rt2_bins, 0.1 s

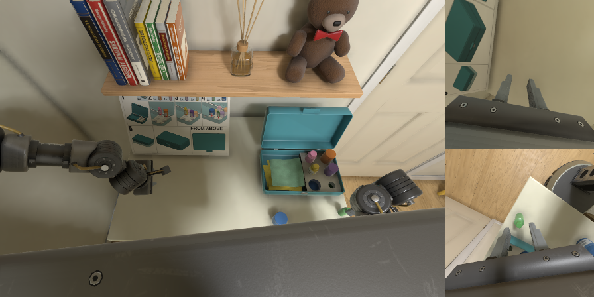R 251 -473 891, 0 0 -100, -61 79 0, 39. L 436 221 886, 37 -4 -93, -93 7 -37, 32. Base. Head -6 60. Camera 116 -7 1619, 49 -5 -87, -10 -99 0

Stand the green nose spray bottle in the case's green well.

0 128 127 120 128 128 128 151 128 128 128 128 128 128 180 128 128 128 128 128
